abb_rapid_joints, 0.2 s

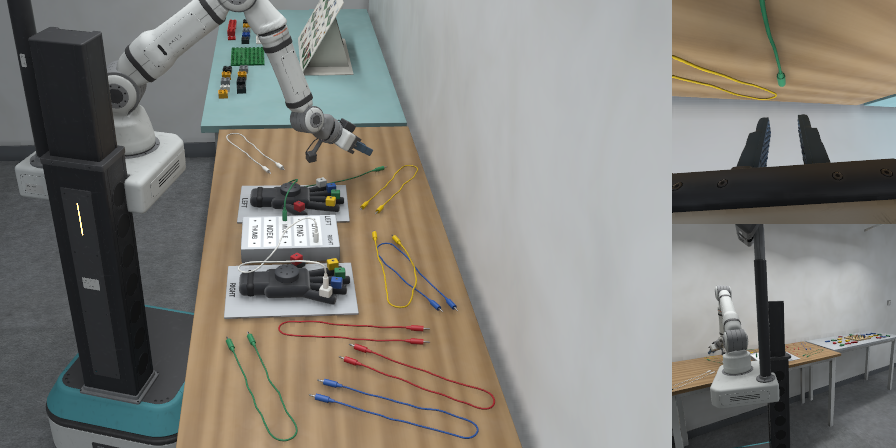R joints 75 45 115 137 39 17, 313 -582 83, 59 -56 -58, 69 72 1, 28. Torso joints 503. Base. Camera -1698 -1009 1051, 84 21 -51, 25 -97 1
MoveAbsJ [75.3,45.4,114.9,136.7,39.1,16.9], vmax, fine, tool0;
g_MoveTo 28.4;
Set_torso [502.7];
Set_base [0.0,0.0,0.0];

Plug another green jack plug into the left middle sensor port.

MoveAbsJ [75.3,48.9,113.9,138.8,41.0,13.9], vmax, fine, tool0;
Set_base [0.2,0.0,0.0];
